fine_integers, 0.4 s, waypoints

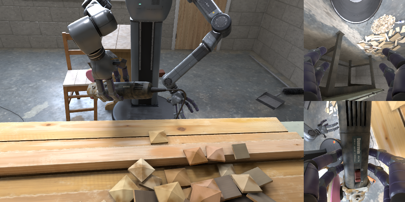R 786 -158 975, -25 34 -91, 89 -30 -36, 58, tips 22 -36 175, 22 41 175, -22 42 175, -22 -37 175. L 483 246 584, 42 51 -75, -77 64 0, 140, tips 23 80 176, 22 -80 176, -22 -79 176, -22 80 176. Camera 1504 -103 1420, -82 9 -57, 8 100 4
78600,-15807,97511,-22316,-15261,134,5834,2197,-3643,17463,2211,4110,17528,-2211,4185,17549,-2211,-3666,17519,48280,24634,58415,-10528,22271,3889,14006,2250,7975,17595,2211,-7952,17617,-2211,-7908,17607,-2211,7964,17613

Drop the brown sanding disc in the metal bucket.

81756,-19505,98326,-22977,-18534,-566,4335,2211,-1377,16706,2211,144,16217,-2211,87,16223,-2211,-114,16236,48197,24670,66816,-10192,21244,4474,13939,2246,7969,17598,2211,-7910,17611,-2211,-7945,17597,-2211,7997,17604
